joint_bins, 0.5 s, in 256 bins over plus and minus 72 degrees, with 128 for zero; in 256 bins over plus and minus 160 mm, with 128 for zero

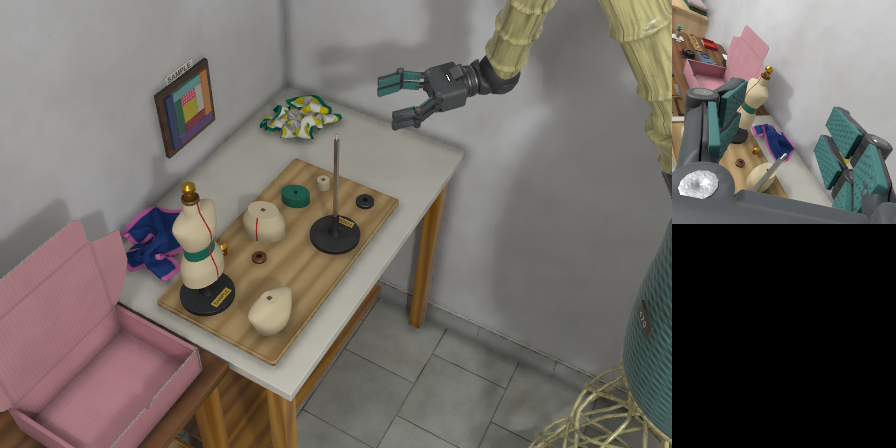R joints 148 5 -46 136 120 -91 10, 612 -448 434, 94 31 -13, 34 -91 25, 76. Torso joints 714. Base. Camera 696 712 1276, 1 -70 -72, -100 -3 1

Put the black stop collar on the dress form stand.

109 136 130 120 138 135 119 161 128 128 128 128
